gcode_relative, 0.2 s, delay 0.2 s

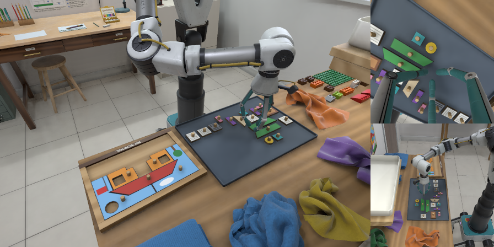R 524 -63 782, -1 -1 -100, 1 -100 1, 21, tips 0 -17 200, 14 9 199, -14 8 199. Base. Camera 912 -582 1288, -66 39 -64, 52 86 -1

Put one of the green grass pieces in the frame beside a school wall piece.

G91 G1 X0.8 Y10.3 Z-8.9 A0.3 B0.3 C-1.5 S20.8
